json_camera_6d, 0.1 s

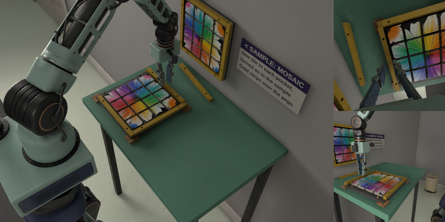R -6 -128 1411, 0 65 76, -80 46 -39, 24. Base. Camera 1035, 0 -66 -75
{"arm": {"position": [-0.006, -0.128, 1.411], "rotation": [0.602, 0.608, -0.518, -0.799, 0.455, -0.394], "gripper": 0.024}, "base": [0.000, 0.000, 0.000]}

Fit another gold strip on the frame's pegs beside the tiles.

{"arm": {"position": [0.003, -0.131, 1.418], "rotation": [0.601, 0.608, -0.519, -0.799, 0.452, -0.395], "gripper": 0.024}, "base": [0.000, 0.000, 0.000]}
